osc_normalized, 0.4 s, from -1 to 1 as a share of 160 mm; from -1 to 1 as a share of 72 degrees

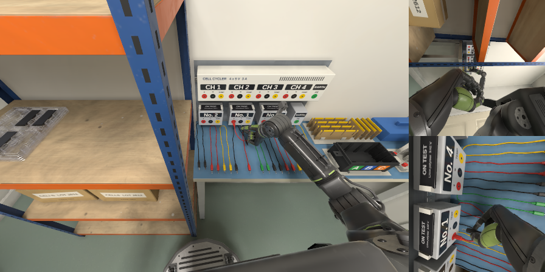R 566 -275 79, 72 53 -45, -7 -58 -81, 0, tips 15 35 124, 16 56 125, 7 45 63, -10 43 56, -22 42 51. L 69 212 47, -6 -75 66, -96 22 15, 10, tips 15 -34 125, 21 -59 126, 4 -59 126, -13 -60 122, -28 -62 109. Base. Head -9 49. Camera 97 -12 609, 65 -10 -75, -15 -99 0

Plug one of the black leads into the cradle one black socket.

[0.084, -0.011, -0.015, 0.002, -0.001, -0.005, 1.00, 0.000, 0.000, 0.000, 0.000, 0.000, 0.000, 0.000, 0.000, 0.000, 0.000, 0.000, 0.000, 0.000, 0.000, 0.000, 0.003, 0.002, -0.001, 0.000, 0.000, 0.000, 0.80, 0.000, 0.000, 0.000, 0.000, 0.000, 0.000, 0.000, 0.000, 0.000, 0.000, 0.000, 0.000, 0.000, 0.000, 0.000, 0.000, 0.000, 0.000, 0.000, 0.000]
